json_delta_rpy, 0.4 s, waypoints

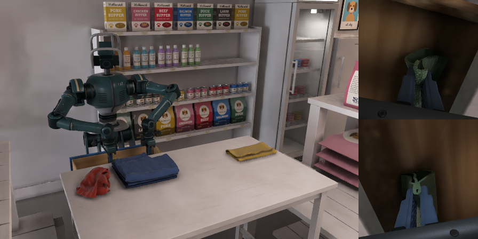R 465 -121 867, 1 1 -100, -100 -1 -1, 8. L 469 119 865, 1 1 -100, 100 1 1, 10. Base. Camera 2158 -521 1723, -85 42 -33, 45 90 1

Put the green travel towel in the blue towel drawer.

{"right": {"position": {"x": -45.5, "y": -1.1, "z": -32.6}, "rotation": {"roll": -0.2, "pitch": 4.2, "yaw": 0.0}, "grip": 0.04}, "left": {"position": {"x": -45.9, "y": -1.0, "z": -33.4}, "rotation": {"roll": -0.1, "pitch": 3.9, "yaw": 0.0}, "grip": 0.06}, "base": {"forward": 0.1, "left": 0.2, "turn_left": 0.0}}
